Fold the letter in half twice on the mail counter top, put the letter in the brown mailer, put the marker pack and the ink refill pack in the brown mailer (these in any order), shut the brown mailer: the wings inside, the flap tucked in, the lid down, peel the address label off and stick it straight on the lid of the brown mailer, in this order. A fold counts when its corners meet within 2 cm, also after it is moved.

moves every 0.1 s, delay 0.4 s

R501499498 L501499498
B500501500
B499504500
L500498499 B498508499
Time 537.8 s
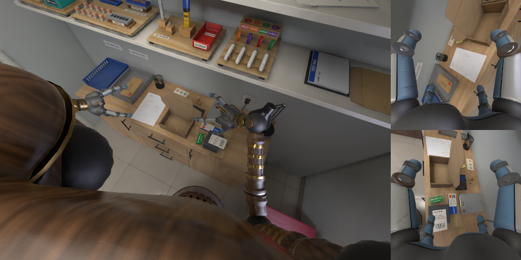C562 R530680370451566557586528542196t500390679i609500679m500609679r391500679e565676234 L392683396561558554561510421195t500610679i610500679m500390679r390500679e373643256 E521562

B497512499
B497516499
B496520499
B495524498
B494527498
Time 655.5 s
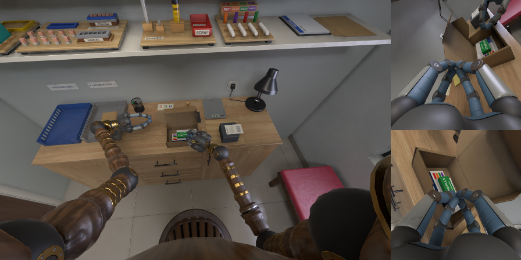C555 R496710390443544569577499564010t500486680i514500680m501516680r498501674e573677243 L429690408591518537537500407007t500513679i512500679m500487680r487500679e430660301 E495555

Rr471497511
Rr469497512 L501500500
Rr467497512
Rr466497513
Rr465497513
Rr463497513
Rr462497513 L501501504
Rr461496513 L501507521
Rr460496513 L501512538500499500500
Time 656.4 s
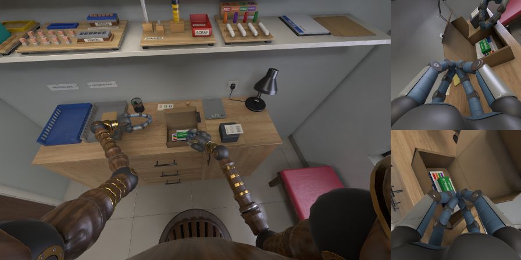C555 R496709390443544569577499564010t500486680i513500679m500516680r495501675e573677244 L429690408591519537538500407007t500513679i512500679m500487680r487500679e429660301 E495555

Rr460496513 L508511532
Rr459497513 L516507515
Rr458497512 L518504495498497504500
Rr458497511 L515502480497495507500
Rr458497511 L515504473496494509500
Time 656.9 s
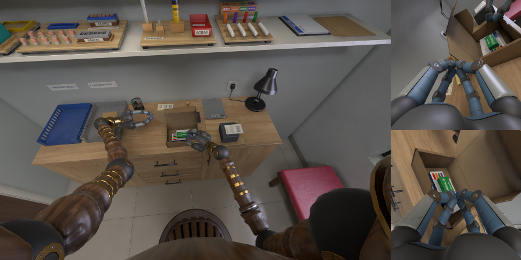C555 R496709390443544569577499564010t500485681i513500679m500515680r493500677e573677244 L430694419591518537538500407007t500513679i512500679m500487680r487500679e425654310 E495555

Rr458497511 L520506474494493512500
L526509476492491514500
Rr458497511 L530511482490488517500
Rr458498511 L532512488488486518500
L533512493490484513500t500501501
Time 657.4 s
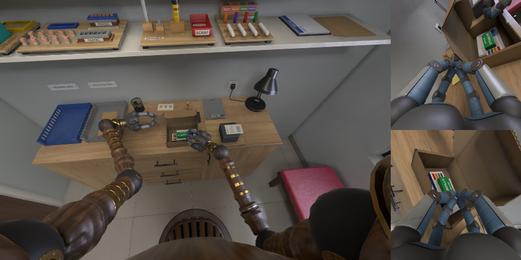C555 R496708391443544569577499564009t500486680i513500679m500514680r490500678e573677244 L438697413585531542544500410005t500512678i512500679m500487680r487500679e434662300 E495555

L533511498494481507500
Rr457498511 L531507504498476503500
L528502510500472501500
L524500516501471500500i501501500
L521500520501473500500
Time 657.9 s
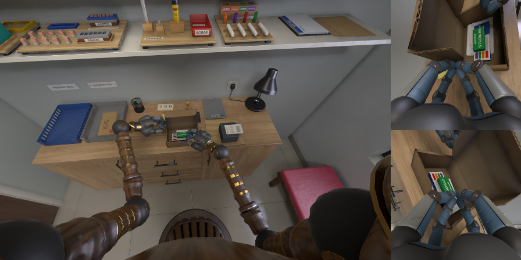C554 R496708391443544569577499564009t500486680i513500679m500514680r489499678e572677245 L452704406560560552566499425006t500513679i512499679m500487680r487500679e443673274 E495555

Rr457499511 L515501518501480500500
L508500513501488500500
L503500506t500499499
Rr456499511 Li501500501
Lm501501499
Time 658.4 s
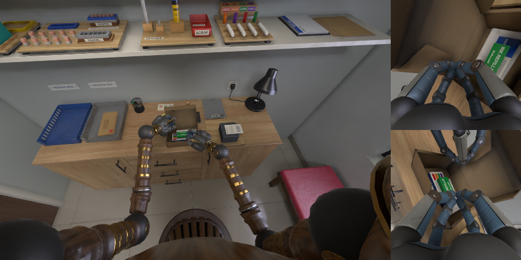C554 R496708391443544569577499564008t500486680i513500679m500514679r489499679e572677245 L464705415528562573593500464006t500513679i512500679m499487680r487500679e444676260 E495555

R500513497r456499511
Rr456500511 Li502500501
Lm501501500
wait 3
Lt500499500
hold
L500500500i503500501
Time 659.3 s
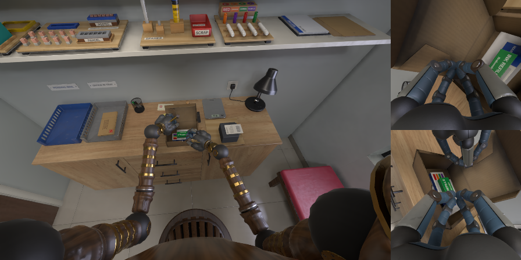C554 R495708391443544569577500564008t500486680i513500679m500514679r489500679e572677245 L465705417523562575596500471006t500513679i512500679m500487679r487500679e445676261 E495555

L497500496500504500500m501501499
L494499490500510500500
L487499484500518500500i502499501m500500499
Rr455501512 L482499480500525500500
L472499482500530500500i501499501
Rr456501511 L462498487500532500500m500501500
Rt500501499 L466497492500525499500i499500500
Rr460500509 L481497496500514499500i498500499e502493528
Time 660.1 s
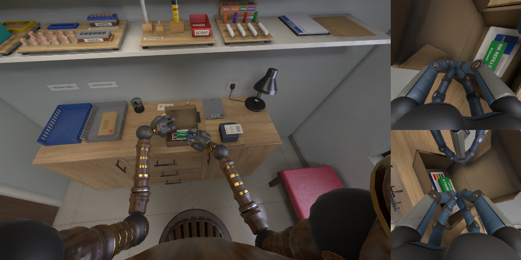C554 R495708391443544569577500564008t500486680i513500679m500514679r489500679e572677245 L461705411536562570588500453006t500513679i514500679m500487679r487500679e443676260 E495555

Rr460501508 L493498497499506500500
Rr461501508
Rr461501509
hold
Lm499500500
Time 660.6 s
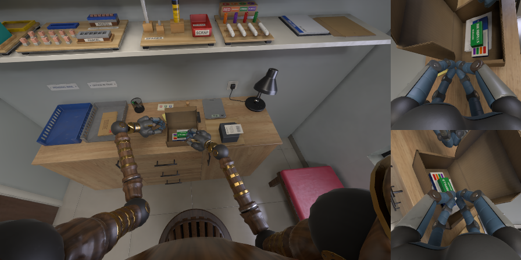C554 R496708391443544569577500564007t500487679i513500679m500513679r486500681e572677244 L448704405562561550563501422006t500512679i514500680m500487679r487500679e443673273 E495555

R499505497r460501510 L490499501t500506500i505500500m500494500r495500500
R497491496 L473498502t500511500i510500500m500489500r489500500
R495483495501500499500r465501508 L471495508500507500500t500516500i515500500m500484500r484500500
R496482494499500494500r476501505 L482491516500517499500t500517500i518500500m500482500r482500500
R497482493497500490500r492501501 L492487522501522499500t500518500i519500500m500481500r481500500
R498483493495500486500r516500497 L496486524501523499500t500518500i519500500m500481500r481500500e477465562
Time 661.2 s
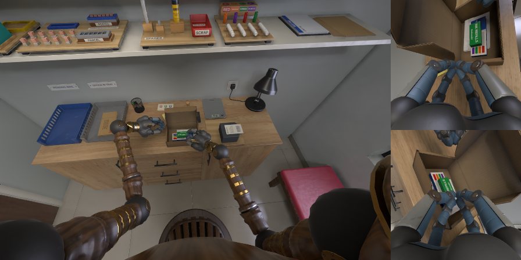C554 R495707391443544569577500564007t500487679i513500679m500513679r484500681e572677245 L446704405562562549562500422008t500514679i514500679m500486679r486500679e443673276 E495555

R498486492493500482500r531499492 L498486524501522500500t500515500i517500500m500483500r483500500e468462556
R498487492492500480500r530499492 L497486523500520500500e464458552
R498486492491500476500r520499493 L497488519500517500500e468458545
R497483493490500473500 L497491515500514500500e476460537
R497470497492498477500 L499495508500508500500t500501500
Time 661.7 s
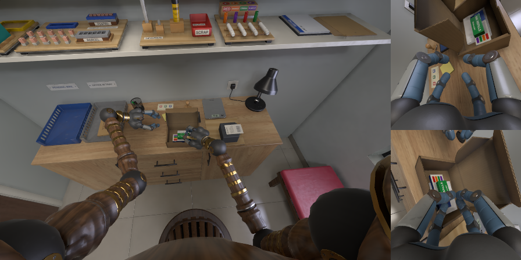C555 R494699387450556566576492564007t500487679i513500679m500513679r456501688e570677245 L438700413575559530537500407059t500540679i539500679m500461678r461500679e436661301 E495555

R496457502495495484500 L501497502
R496448508498493489500
R496445512499492491500 L502498498501500501500
R496451518499493492500
R495460525499494494500
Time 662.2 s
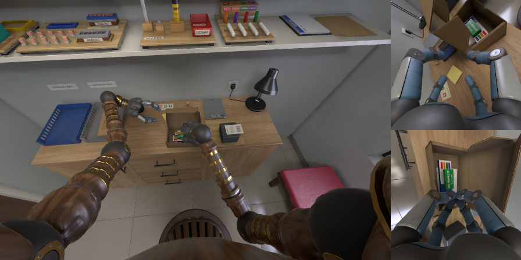C555 R493690383478580555567471568007t500487679i513500679m500513679r486500680e556677261 L437695422581558507508500400079t500549679i550500679m500450679r450500679e423641322 E495555

R495476535499496496500
R496491544499498498500
R496501550499500499500
R496506553499500500500
R497508554
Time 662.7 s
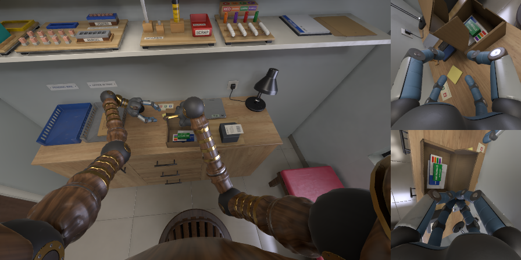C555 R490664392484585551552463577007t500487679i513500679m500513679r486500679e539670284 L437694422581559507508501400080t500550679i550500679m500450678r450500679e423642322 E495555

R497508552500500500500
R498513532
R500520508
R503521493
R503516488
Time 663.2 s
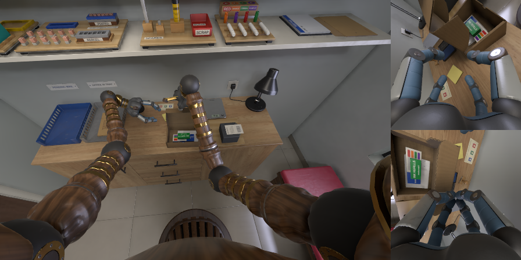C555 R488665419486587548550464579007t500487679i513500679m500513679r486500679e531660303 L437694422581559507508501400080t500550679i550500679m500450678r450500679e423642321 E495555

R503511484
R503507480
R503508476
R503511473501500501500 L502499499
R503514472502500501500 L514500501
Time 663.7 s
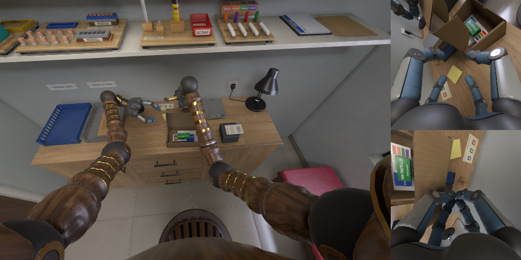C555 R487674425486587548550464579007t500487679i513500679m500513679r486500679e531659304 L437694421581559507508501400080t500550679i550500679m500450679r450500679e423642321 E495555

R504516472504500501500 L529501503
R504519474506500502500r501499500 L544502505
R504521475506500502500 L552502506
R504520479505500502500 L556503507
R503517484505500502500r501500499 L556504507
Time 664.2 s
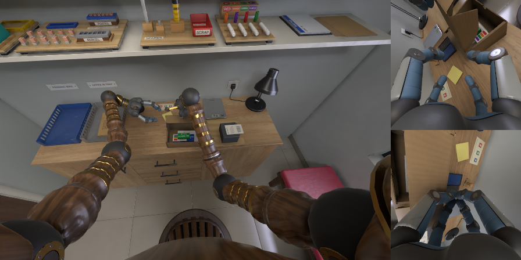C555 R488679413485585550550463578006t500488679i513500679m500513679r487501679e537667292 L439695422581558507508501400080t500550679i550500679m500450678r450500679e424642322 E495555

R501511491 L556506504
R500505496 L554506501
L539505499
L519502498
L505500498
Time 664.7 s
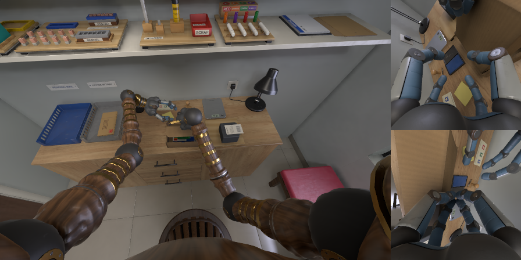C555 R489688402482580558552457574006t500488679i513500679m500513679r487500679e546674276 L466697426581559506507501400080t500550679i550500679m500450678r450500679e437645321 E495555

R500500499501500500500
hold
hold
hold
hold
